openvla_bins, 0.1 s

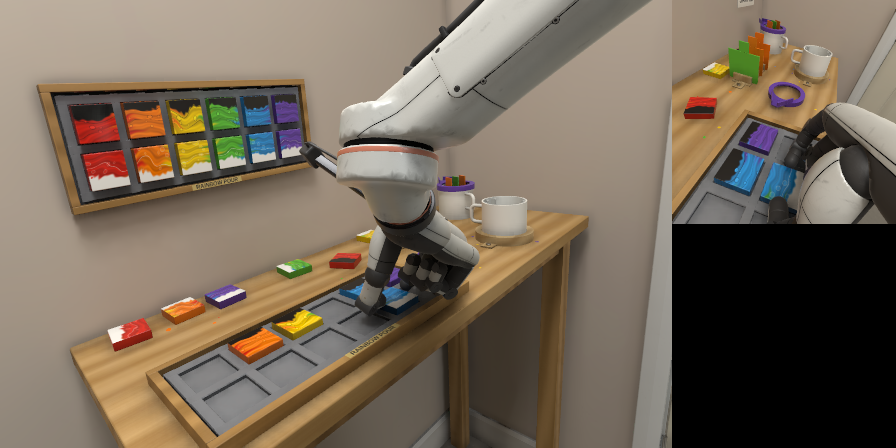R 82 108 580, -18 83 52, 74 -23 64, 27, tips 23 32 155, 24 96 156, 9 64 89, -14 61 79, -31 60 72. Base. Camera 280, -10 -96 -26

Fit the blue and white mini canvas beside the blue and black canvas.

128 128 128 128 128 128 54 128 125 128 128 131 128 128 128 128 128 128 128 128 128 128 128 128 128
